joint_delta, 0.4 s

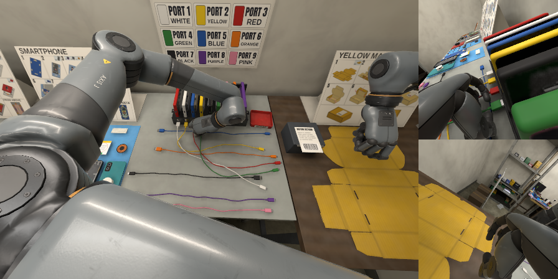R joints 106 68 -128 79 -59 99 5, 485 -345 166, 3 -8 -100, -98 -21 -1, 13, tips 17 26 108, 26 67 109, 6 44 75, -13 40 67. L joints 83 40 -104 85 -102 96 4, 496 183 13, 24 14 -96, 43 -90 -2, 8, tips 17 -29 107, 26 -64 109, 6 -44 74, -13 -40 66. Torso joints 640. Base. Head 18 58. Camera 116 22 581, 51 17 -84, 31 -95 0

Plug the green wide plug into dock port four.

R500500500501500500500501t500500500i500500500m500500500r500500500 L504503492534482496522501t499500500i500499500m500500501r500500500 B500500500 E500500
